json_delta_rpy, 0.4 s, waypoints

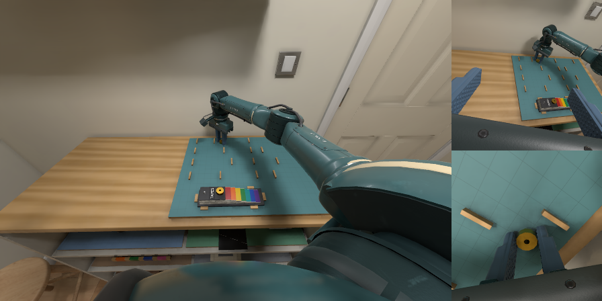R 626 -331 27, 0 -1 -100, 96 29 0, 26. L 344 134 422, 63 -66 -41, -72 -70 3, 110. Base. Head -31 40. Camera 102 -43 467, 66 -39 -64, -51 -86 0

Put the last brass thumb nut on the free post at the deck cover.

{"right": {"position": {"x": 0.0, "y": 0.0, "z": 6.1}, "grip": 0.08}, "head": {"pan": 0.2, "tilt": 0.0}}
